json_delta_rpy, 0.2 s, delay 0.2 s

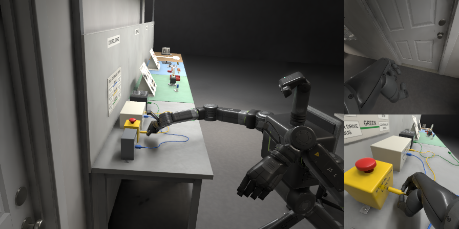R 649 -507 899, 50 -14 -85, -19 -98 5, 0, tips 16 35 106, 19 55 108, 6 44 71, -10 41 64, -21 40 57. L 452 360 1123, 20 -22 -95, -84 -54 -6, 14, tips 17 -26 106, 17 -68 108, 6 -43 74, -10 -40 66, -22 -39 59. Base. Camera 814 909 1590, -20 -91 -36, -98 19 7

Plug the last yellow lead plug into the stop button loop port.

{"right": {"middle": {"middle_x": 0.0, "middle_y": 0.0, "middle_z": -1.9}, "ring": {"ring_x": 0.1, "ring_y": -0.1, "ring_z": -2.5}, "little": {"little_x": -0.6, "little_y": 0.0, "little_z": -1.5}}}
